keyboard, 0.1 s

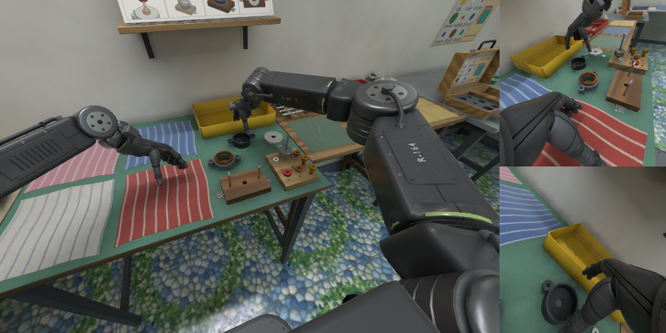R -29 380 593, 0 100 0, -43 0 90, 81, tips 13 -11 103, 20 89 104, 5 90 105, -8 34 55, -18 33 51. L -213 382 354, 39 83 -41, -35 -28 -90, 81, tips 13 10 103, 18 -89 104, 3 -90 105, -11 -90 102, -24 -88 86. Base. Head -20 45. Camera 467, 0 71 71, 100 0 0

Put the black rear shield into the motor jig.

R> a1 f9 w1 q1
